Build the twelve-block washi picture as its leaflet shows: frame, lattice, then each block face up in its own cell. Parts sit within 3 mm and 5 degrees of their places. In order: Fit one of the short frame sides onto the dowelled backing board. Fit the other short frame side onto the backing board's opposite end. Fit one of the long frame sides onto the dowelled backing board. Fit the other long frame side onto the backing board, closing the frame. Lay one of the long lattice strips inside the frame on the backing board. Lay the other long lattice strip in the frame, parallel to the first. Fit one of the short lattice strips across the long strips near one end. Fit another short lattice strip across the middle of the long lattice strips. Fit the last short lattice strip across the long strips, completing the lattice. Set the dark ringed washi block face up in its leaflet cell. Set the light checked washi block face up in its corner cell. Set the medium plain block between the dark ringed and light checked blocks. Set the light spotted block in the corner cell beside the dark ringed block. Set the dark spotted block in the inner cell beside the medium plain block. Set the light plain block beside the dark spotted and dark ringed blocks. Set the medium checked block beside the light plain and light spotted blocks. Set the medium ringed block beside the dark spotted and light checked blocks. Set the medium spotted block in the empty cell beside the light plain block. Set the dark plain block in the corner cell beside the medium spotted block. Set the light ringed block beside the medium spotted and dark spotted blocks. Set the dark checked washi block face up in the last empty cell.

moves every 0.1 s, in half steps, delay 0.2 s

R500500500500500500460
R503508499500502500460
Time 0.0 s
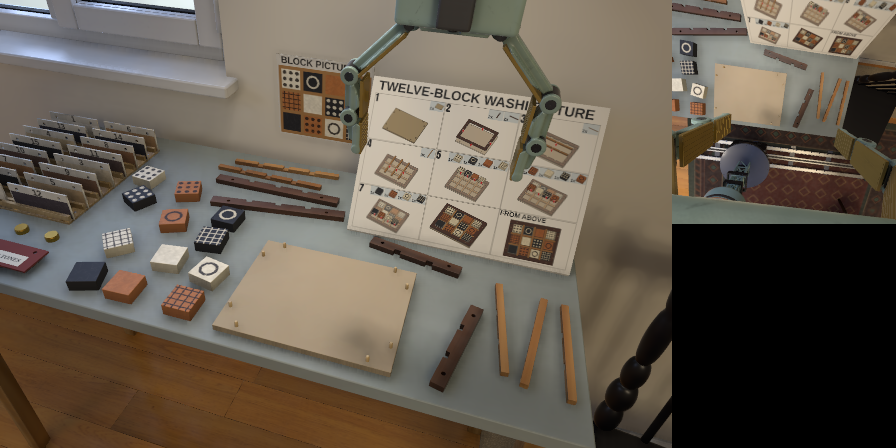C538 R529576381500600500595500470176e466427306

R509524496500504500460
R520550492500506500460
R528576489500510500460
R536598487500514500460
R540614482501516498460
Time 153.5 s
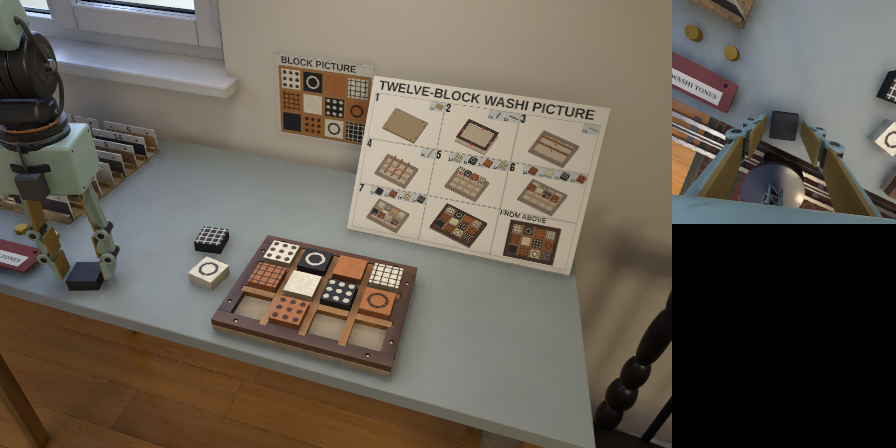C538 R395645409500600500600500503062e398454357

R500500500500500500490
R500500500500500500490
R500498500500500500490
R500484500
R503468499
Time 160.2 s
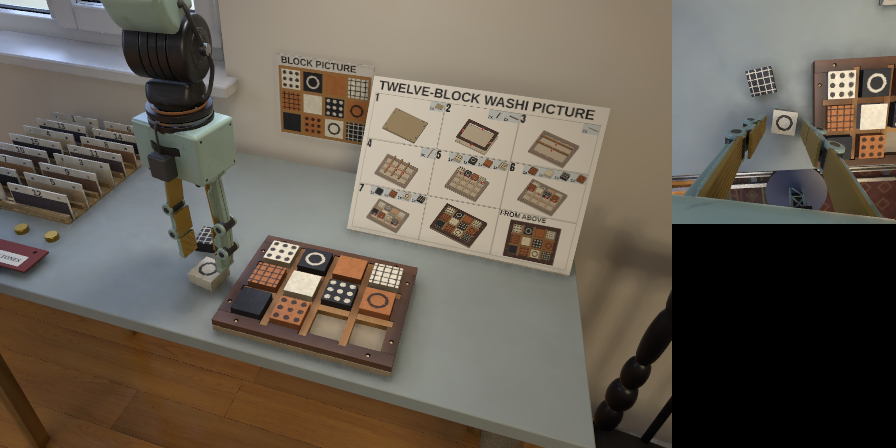C538 R446638411500600500588500452067e433452353

R500532500
R500526500
R500516500
R500510500500500500460
R501502498500500500460
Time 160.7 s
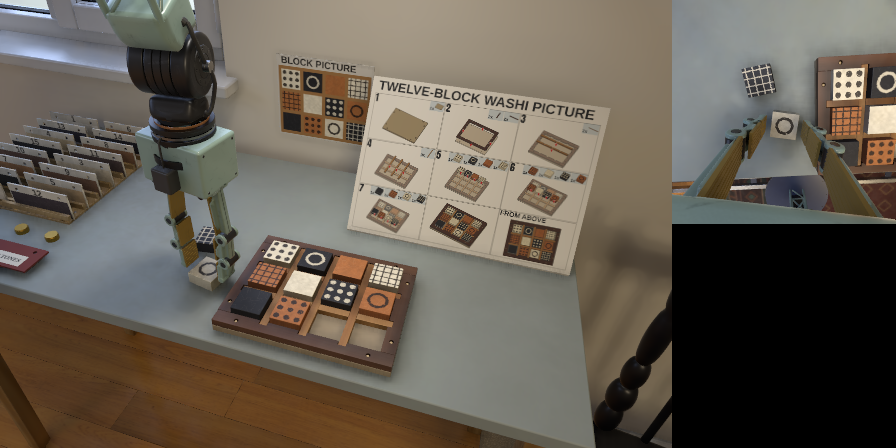C538 R446644411500600500588500452067e434455356

R500500500500500500460
R500500500500500500460
R500500500500500500490
R500500500500500500490
R500498500500500500490
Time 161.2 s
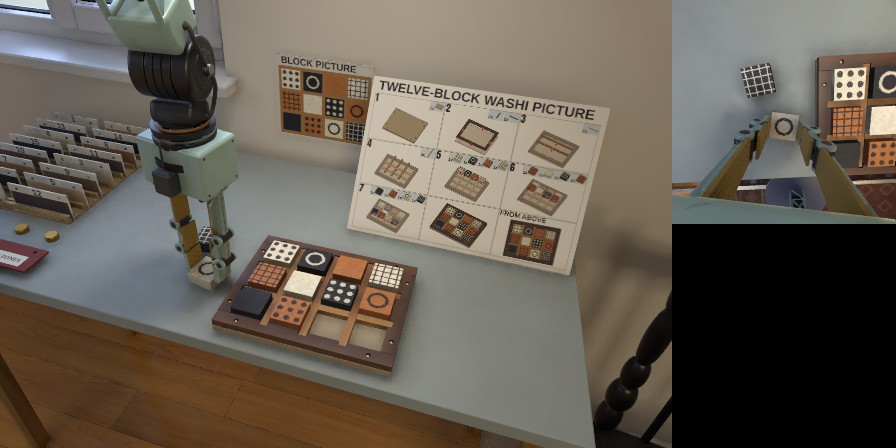C538 R446645411500600500588500452049e434456356

R500484500
R503468499
R511452492500498500500
R527448482500496500500
R558456464499494502500
R587470448499492502500
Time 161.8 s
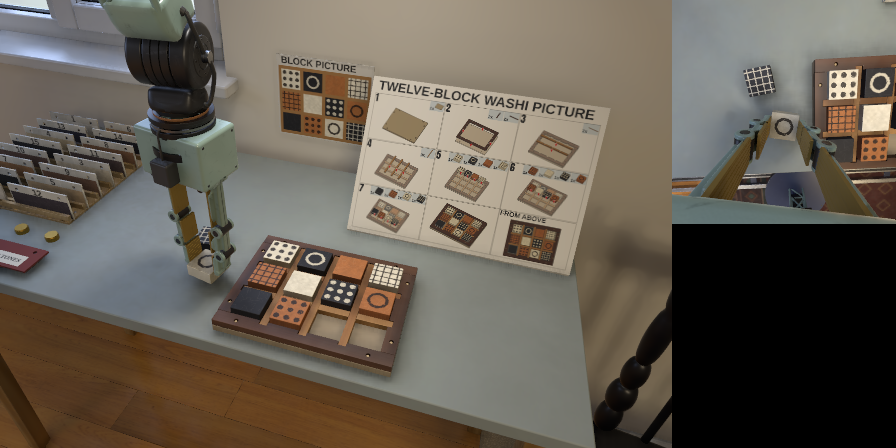C538 R447639411500600501588500453049e433452353

R603486438499490502500
R610494433498488499500
R612498429496488498500
R611502431497488496500
R605504434497490496500
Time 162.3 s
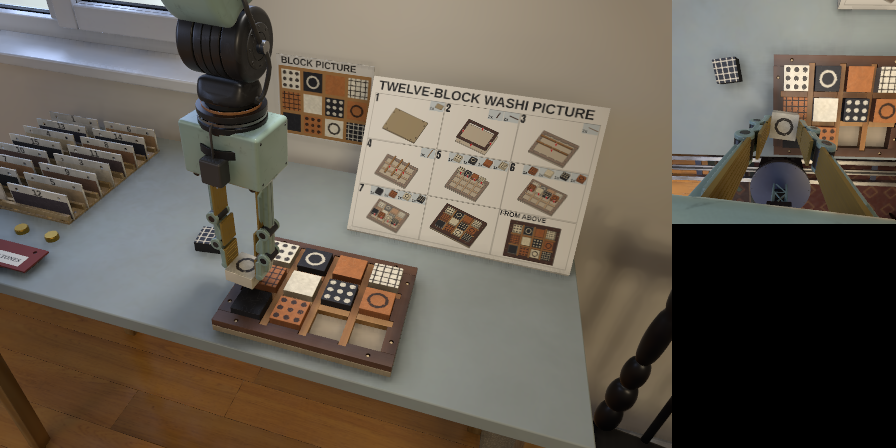C538 R468632398498600502592502460049e448445341

R594506442497492496500
R577510454497492496500
R556514465497494496500
R531522482
R513526493
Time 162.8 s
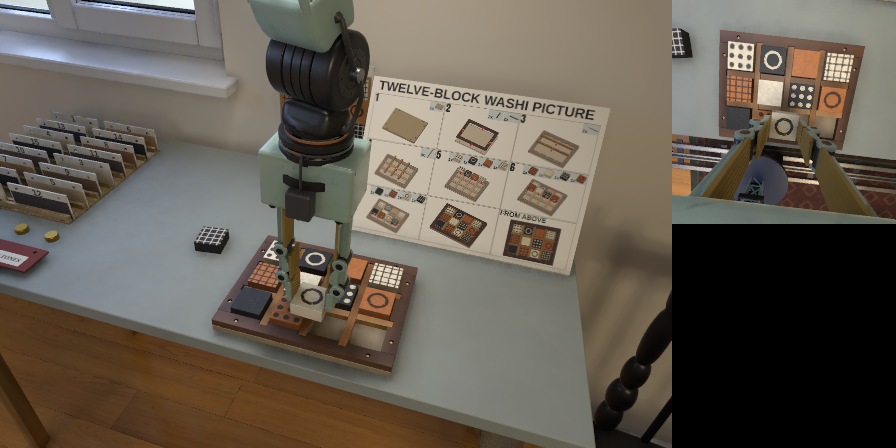C538 R494633382498600501595502468049e466445332

R502518501
hold
hold
R500500500
hold
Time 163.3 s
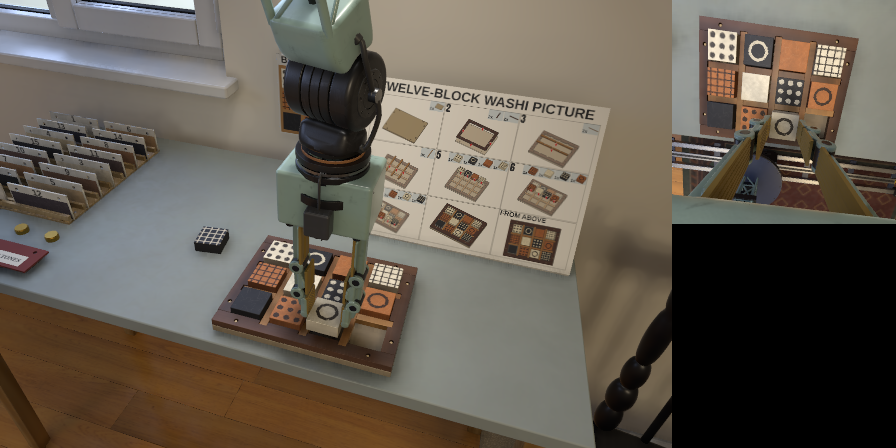C538 R498637380499600500595501469049e469448334

R503502499500498500500
R503504499
R502508501
R502510501
R500510500
R500510500
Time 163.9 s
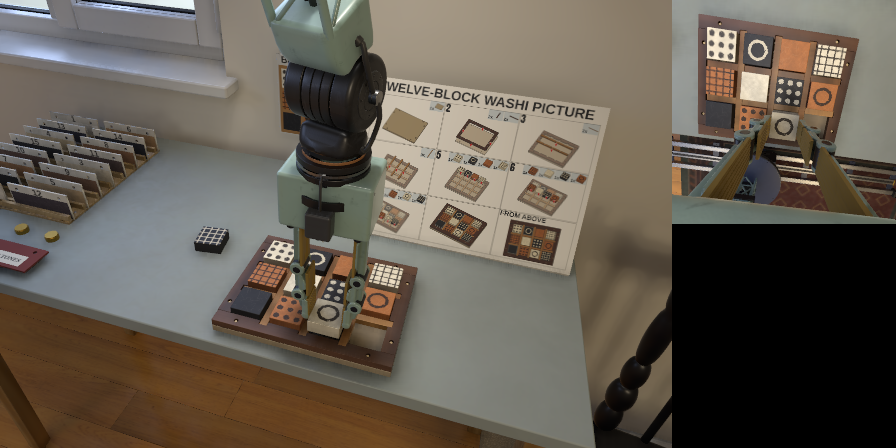C538 R498638380499600500595501470049e469449334

R500510500
R500510500
R500510500
R500508500
R500506500
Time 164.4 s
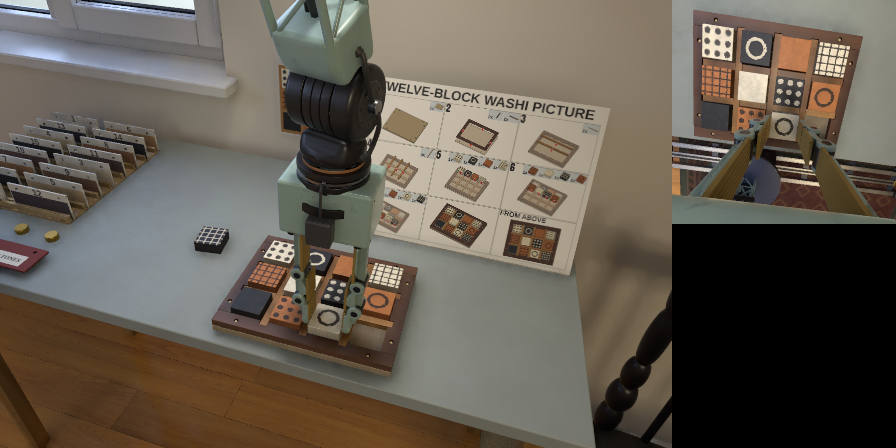C538 R499641380500600500595500470049e470450336

R500504500500500500500
hold
hold
R500500500
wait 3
R500500500500500500510
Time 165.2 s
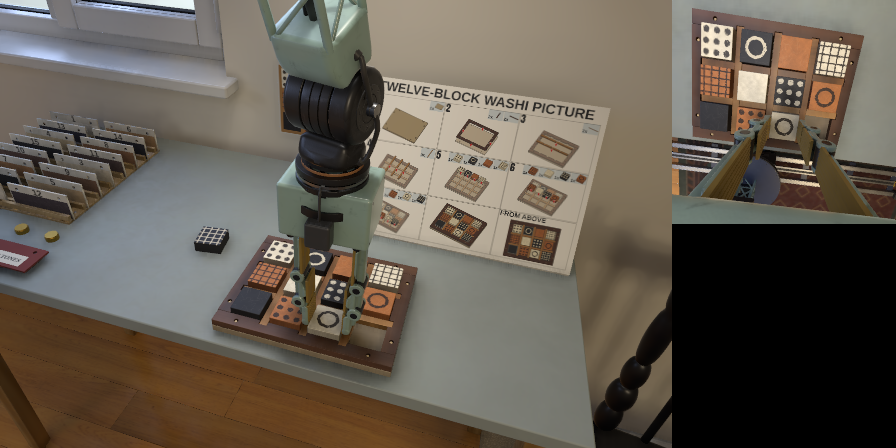C538 R498641380500600500596500470049e470451336

R500500500500500500505
hold
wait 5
R500496500
R502484501
R498474504
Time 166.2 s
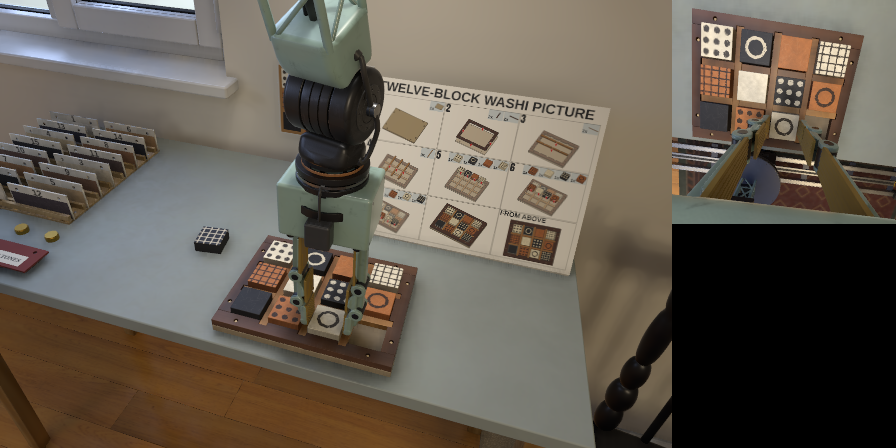C538 R498641380500600500595500470054e470451336

R489470512
R472476529500498500513
R450484551500496500500
R429490569500494500500
R415496585500494500500
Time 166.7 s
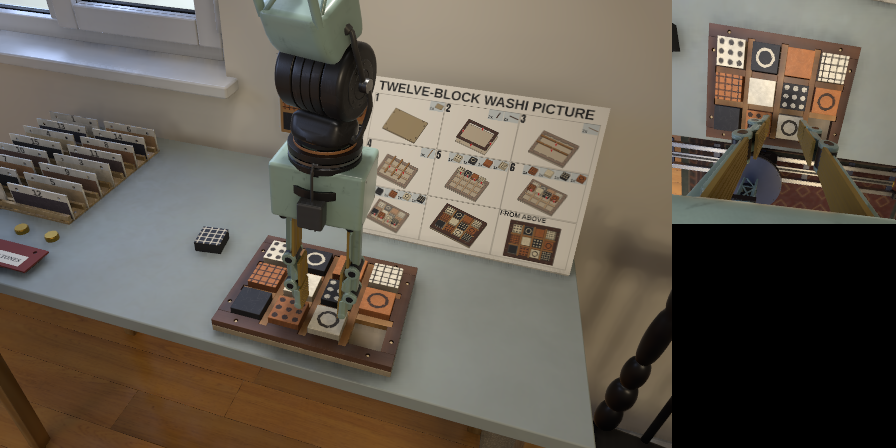C538 R495635384500600501596500471054e467447334

R409498591500494500500
R407500592499494502500
R407502594501492503500
R407502594503492504500
R406502594504494502500
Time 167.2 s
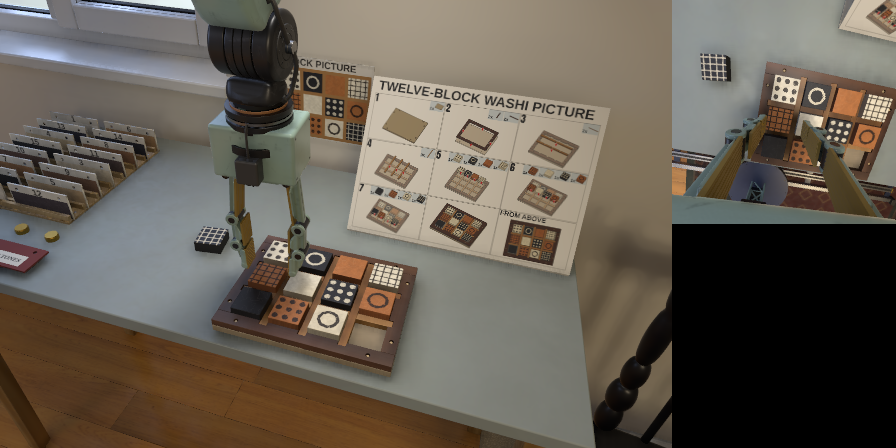C538 R472634406501600499597499476067e450450345

R409502591504494502500
R416506583504494502500
R431510570503494504500
R446514553
R468520533
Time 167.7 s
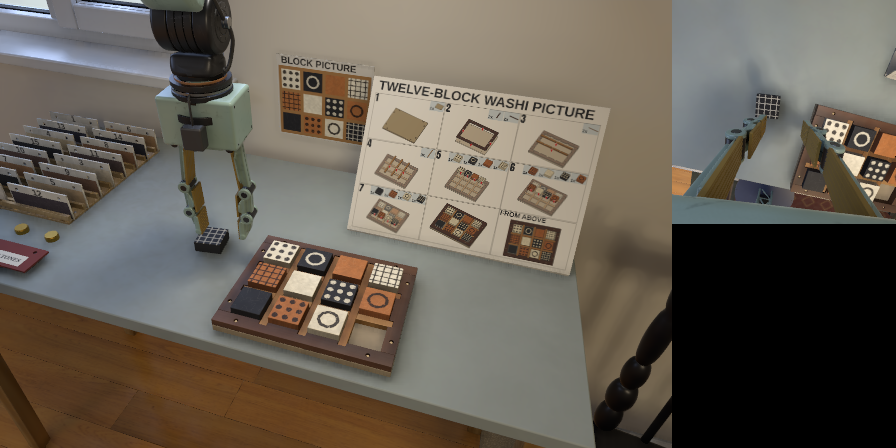C538 R449635428501600499598498482067e434457357

R483518516
hold
R501504503504498502500
hold
hold
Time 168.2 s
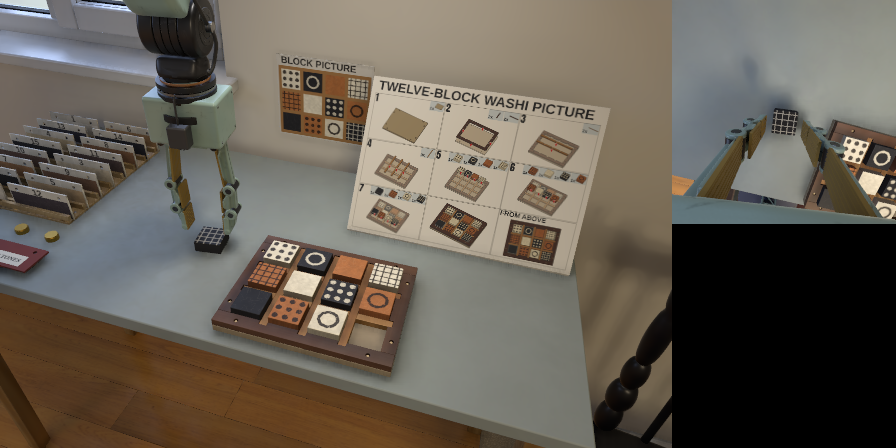C538 R443638435500600499599500483067e429462362

R501512498
R501524498
R502532501
R500526500
R500516500
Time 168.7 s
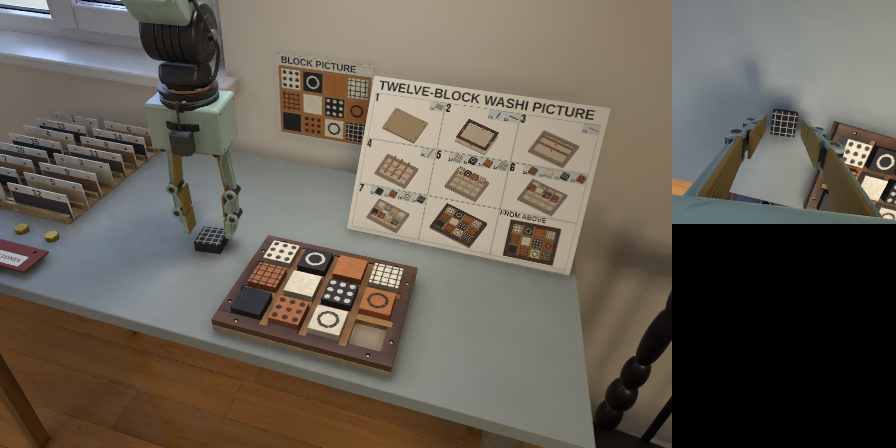C538 R443642434500600500599500484067e430463363

R500510500500500500460
R500504500500500500460
R500500500500500500460
R500500500501500498460
R500500500501500498460
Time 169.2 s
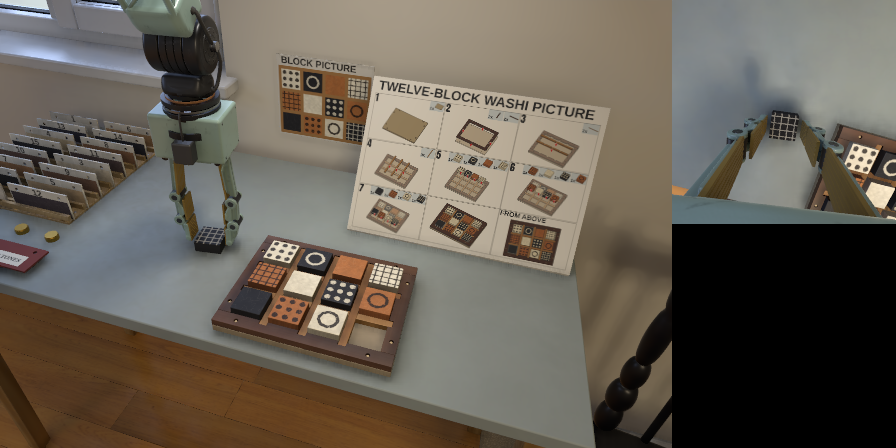C538 R443645434500600500599500484058e430466365

R500500500500500500490
R500498500500500500490
R500484500500500500490
R501466498
R513450488
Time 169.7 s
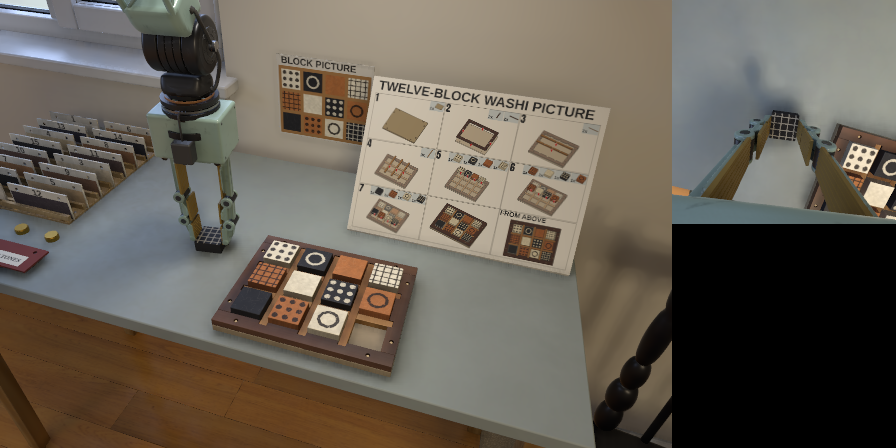C538 R443644434500600500599500484049e430466365

R529448474499502502500
R556456452499504502500
R580470431499504502500
R596486416497506501500
R602494413498506499500
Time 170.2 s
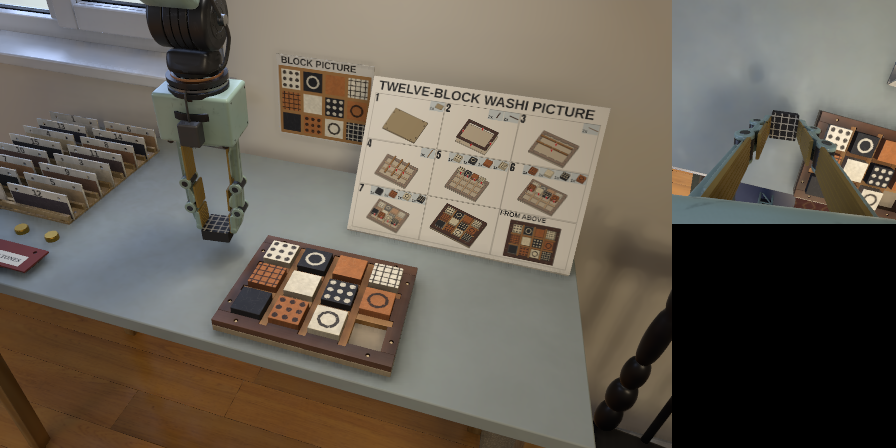C538 R449634429500600501598500483049e433457357

R602500413496506498500
R603500411496506498500
R603500411496506498500
R603500411496506498500
R603502411496508498500
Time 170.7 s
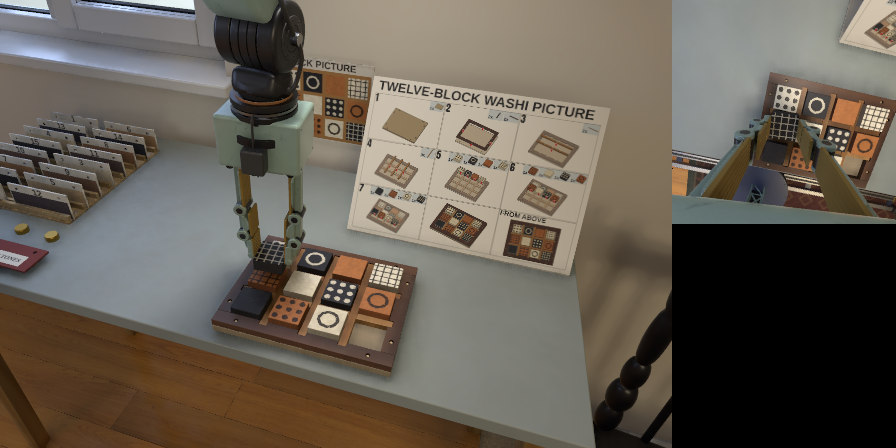C538 R478632405499600501597502477049e451450345

R602502413
R596502416497506496500
R588504423497506496500
R571508439
R554516456496502498500
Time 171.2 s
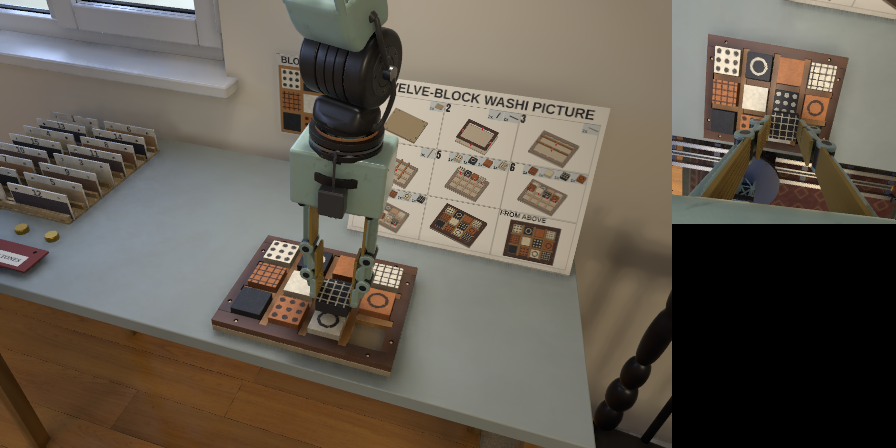C538 R504632383498600502596502472049e469447332

R531522475496502496500
R513524488497502496500
R501518498
hold
hold
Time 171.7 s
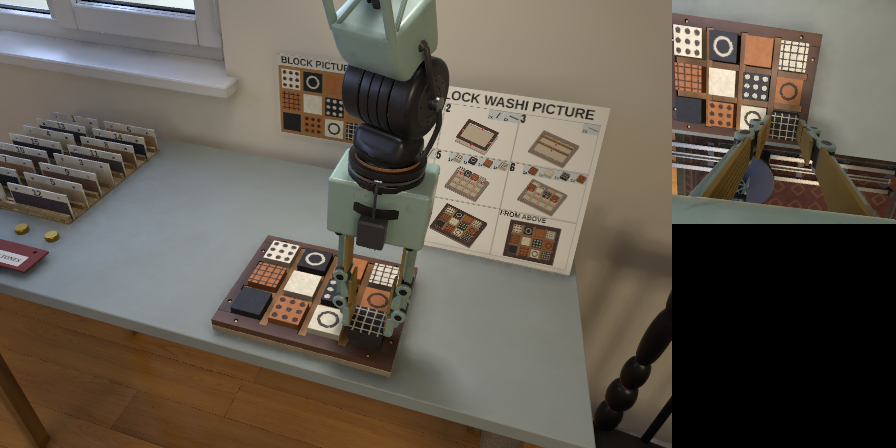C538 R513637375499600500595501469049e478449328

hold
hold
R500502500
R502504501
R501508503
R499508502
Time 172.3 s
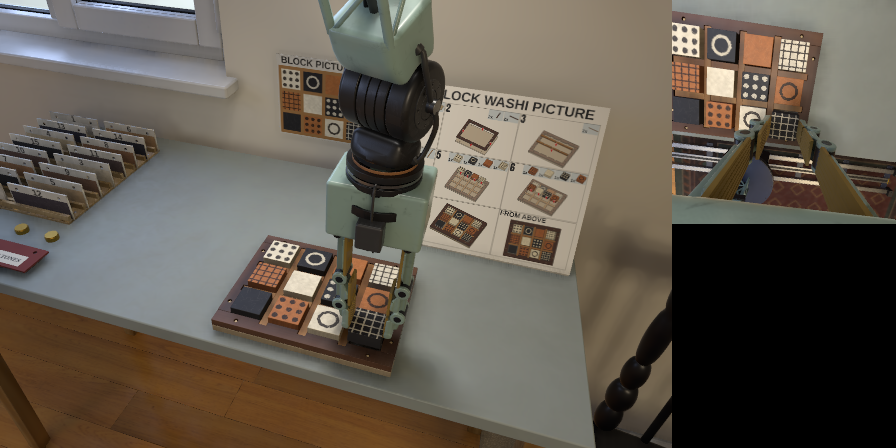C538 R513637375500600500595500469049e478450329

R500510500
R500508500
R500510500
R500510500
R500510500
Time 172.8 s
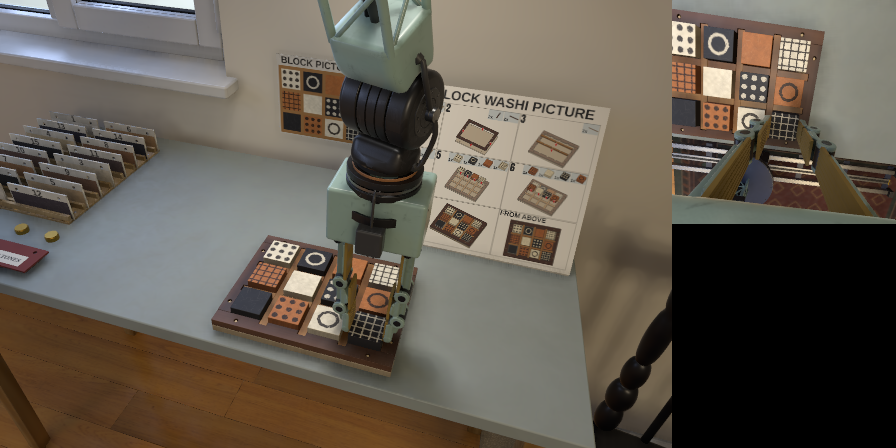C538 R514640375500600500595500469049e479451330

R500508500
R500506500
hold
hold
R500500500
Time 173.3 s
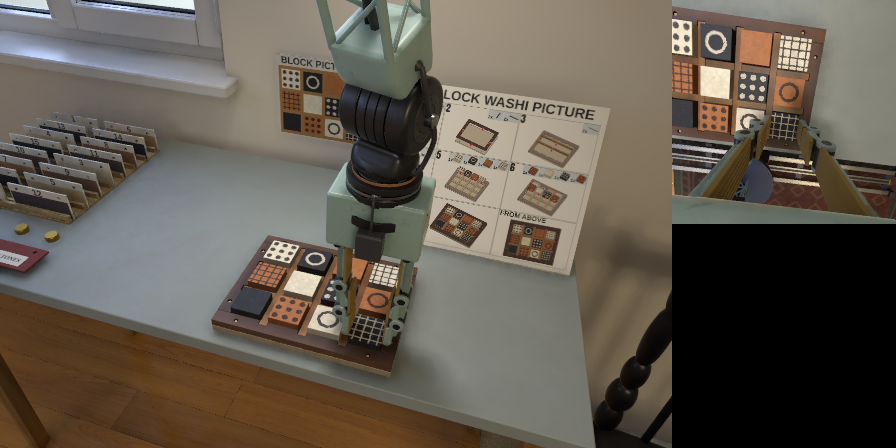C538 R514641375500600500595500469049e480452331

hold
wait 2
R500500500500500500510
R500500500500500500505
hold
hold
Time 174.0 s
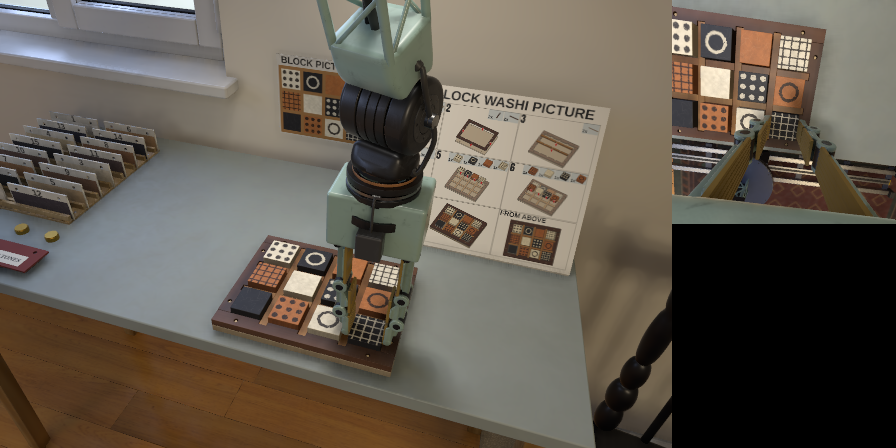C538 R514641375500600500595500469049e480452331

R500496500
R500482500
R499458502
R494426508
R486404520500500500540
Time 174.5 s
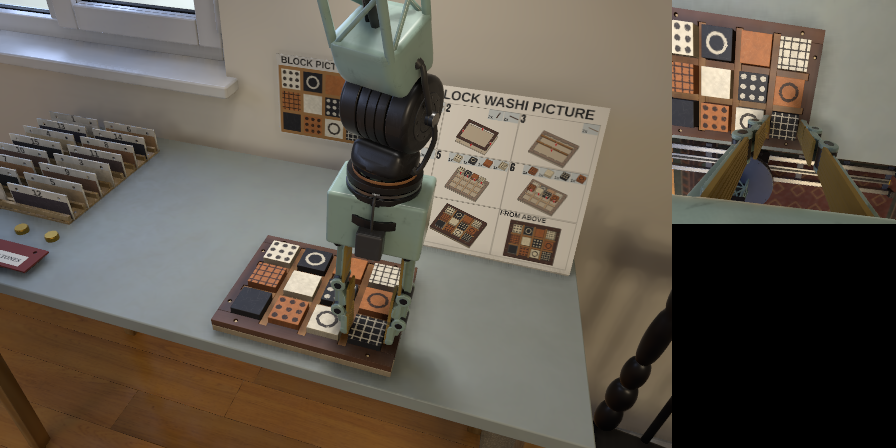C538 R514640375500600500595500469054e479452330

R471392535498500499540
R463398546497500501540
R461412550499500502540
R468436542499500502540
R475456532499500502529
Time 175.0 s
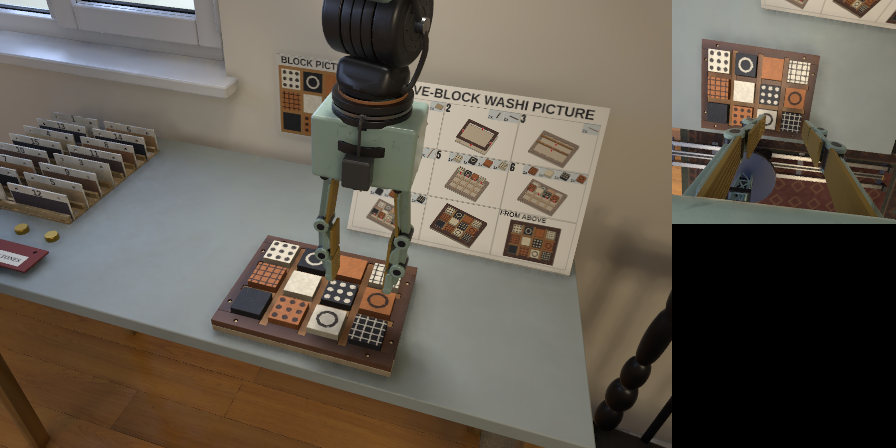C538 R508616382501600501595499469077e467438322

R486474520
R495488509
hold
hold
hold
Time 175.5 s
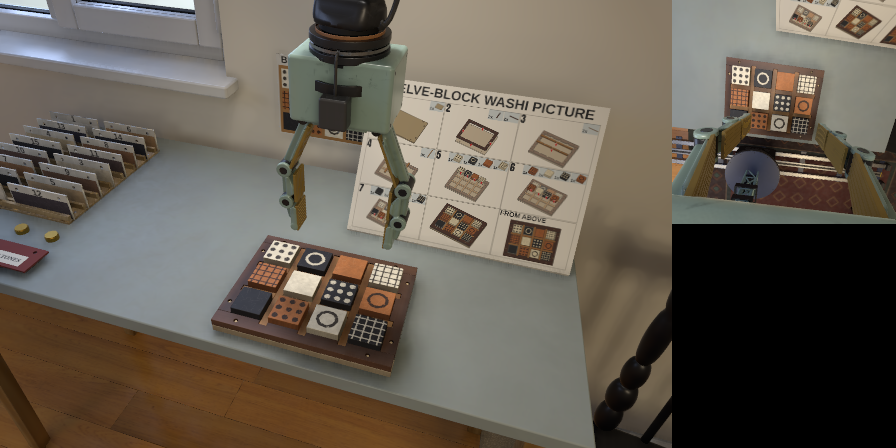C538 R503606388501600500595499469120e460434321

hold
hold
hold
hold
hold
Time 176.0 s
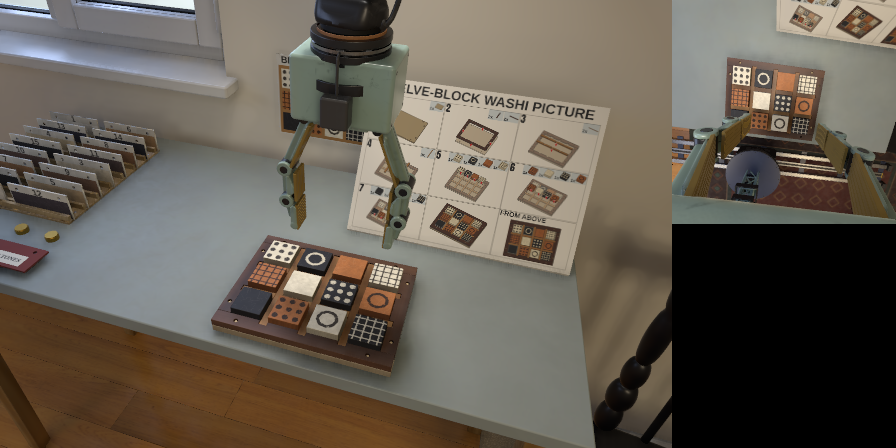C538 R503606388500600500595500469120e460434321

hold
hold
hold
hold
hold
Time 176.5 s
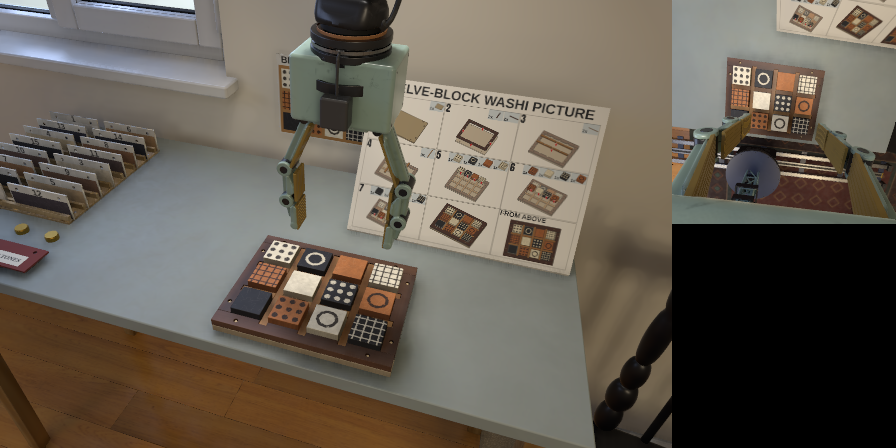C538 R503606388500600500595500469120e460434321

done
